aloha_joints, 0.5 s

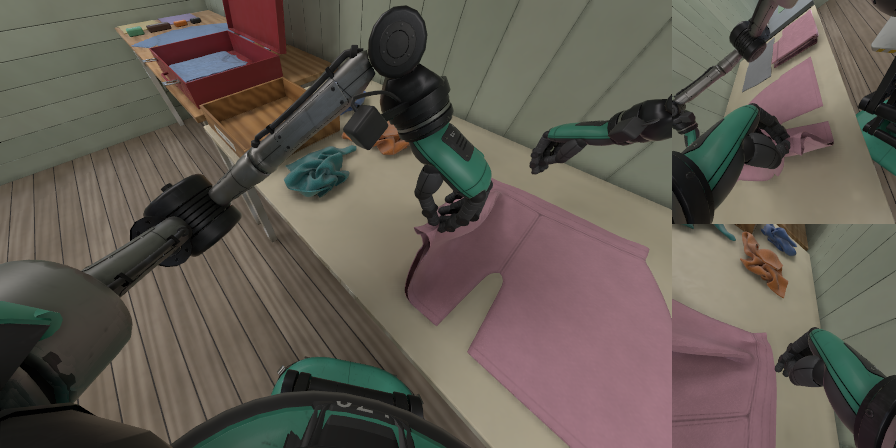R joints 62 51 -35 69 77 -70 -29, 633 -373 97, 0 0 -100, 85 53 0, 0, tips 13 65 113, 21 47 122, 4 47 122, -12 50 122, -27 52 109. L joints 68 12 -50 106 85 -94 -29, 367 -87 190, 0 0 -100, 34 94 0, 0, tips 15 -48 120, 18 -61 125, 5 -58 124, -12 -55 122, -27 -56 109. Torso joints 219. Base. Head 10 45. Camera 145 14 459, 58 12 -81, 17 -98 -3
[1.188, 0.214, -0.867, 1.842, 1.480, -1.645, -0.499, 0.00, 0.015, -0.048, 0.120, 0.018, -0.061, 0.125, 0.005, -0.058, 0.124, -0.012, -0.055, 0.122, -0.027, -0.056, 0.109, 1.082, 0.883, -0.617, 1.201, 1.345, -1.222, -0.513, 0.00, 0.013, 0.065, 0.113, 0.021, 0.047, 0.122, 0.004, 0.047, 0.122, -0.012, 0.050, 0.122, -0.027, 0.052, 0.109, 0.219, 0.000, 0.000, 0.000, 0.175, 0.785]

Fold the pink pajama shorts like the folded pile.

[1.188, 0.215, -0.867, 1.842, 1.480, -1.646, -0.499, 0.00, 0.019, -0.072, 0.106, 0.020, -0.040, 0.116, 0.005, -0.050, 0.120, -0.012, -0.056, 0.122, -0.027, -0.057, 0.109, 1.082, 0.883, -0.617, 1.201, 1.345, -1.222, -0.512, 0.00, 0.013, 0.045, 0.124, 0.024, 0.053, 0.122, 0.003, 0.053, 0.124, -0.012, 0.050, 0.122, -0.028, 0.052, 0.109, 0.219, 0.000, 0.000, 0.000, 0.174, 0.785]
